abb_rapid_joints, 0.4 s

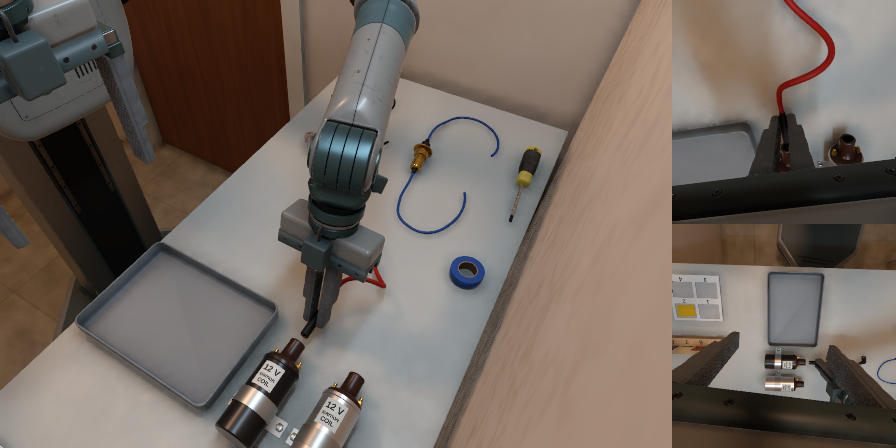R joints 121 38 -91 111 -61 98 -105, 495 -168 326, 0 0 -100, 0 100 0, 128. L joints 95 18 -106 87 100 -62 -18, 651 -15 41, 2 -26 -97, 99 11 -1, 11. Torso joints 647. Camera 878 -275 644, -39 52 -76, 79 61 1
T_ROB_R: MoveAbsJ [121.1,38.4,-91.2,111.4,-60.6,97.7,-105.2], vmax, fine, tool0;
T_ROB_R: g_MoveTo 128.0;
T_ROB_L: MoveAbsJ [95.2,18.1,-105.7,87.2,100.5,-61.8,-17.6], vmax, fine, tool0;
T_ROB_L: g_MoveTo 10.7;
Set_torso [646.7];

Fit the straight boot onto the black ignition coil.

T_ROB_L: MoveAbsJ [95.0,16.2,-105.3,85.8,100.4,-62.1,-17.0], vmax, fine, tool0;
T_ROB_L: g_MoveTo 0.0;
